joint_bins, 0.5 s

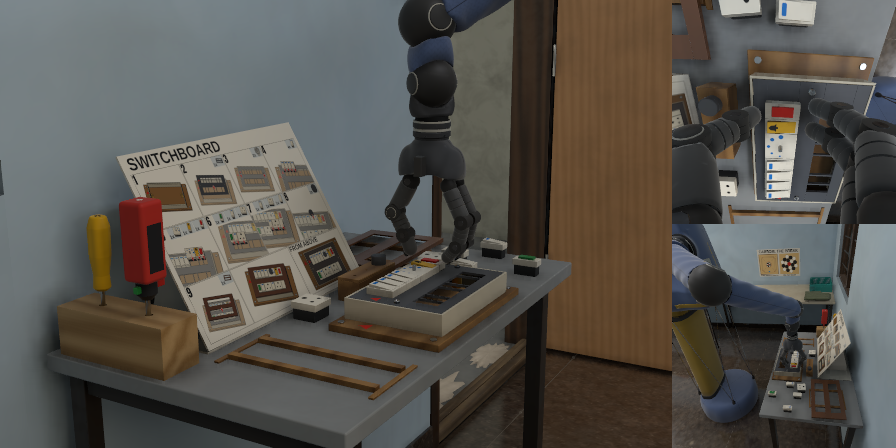R joints 85 50 -116 104 -62 -10 -34, 675 -347 83, -1 1 -100, -100 7 1, 53, tips 0 -38 177, 15 37 178, -15 37 178. Torso joints 814. Camera 136 995 467, 46 -86 -23, -88 -47 -2

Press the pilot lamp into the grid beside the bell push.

130 128 125 133 121 139 134 89 128 128 128 128 128 128 128 128 128 127
